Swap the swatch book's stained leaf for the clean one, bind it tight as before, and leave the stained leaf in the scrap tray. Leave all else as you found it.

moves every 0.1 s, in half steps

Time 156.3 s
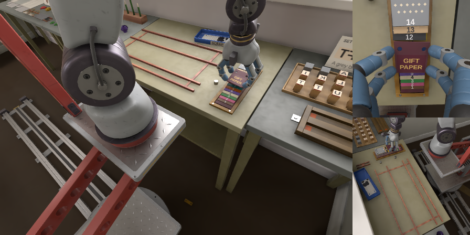C552 R543592361513598517579500439051t519467647i518534647m482532647r482466647e497446335

R500494500499500502500
hold
R500500500
hold
hold
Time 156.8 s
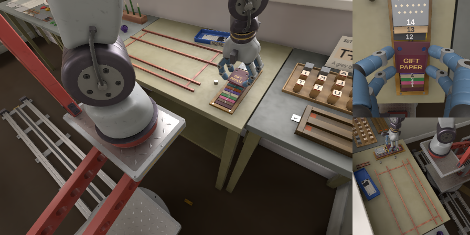C552 R543591360512598517579501439051t519467647i518534647m482532647r482466647e496446335

R502496501
R503490502498500499500
R507482508497500501500
R512478519495498504500
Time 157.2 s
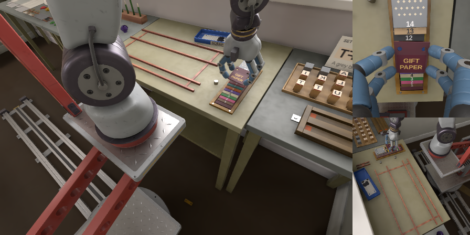C552 R544590361512598516579500439051t519467647i518534647m482532647r482466647e495445335

R520474530492496507500
R528476536487496507500
R532482541486496508500
R534490542486496508500
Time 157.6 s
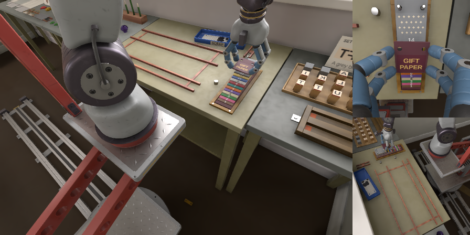C552 R549585367507599508581499441051t519467647i518534647m482532647r482466647e495446338

R532498541486496508500
R528504536487496507500
R521508528490498506500
R513506517495498504500
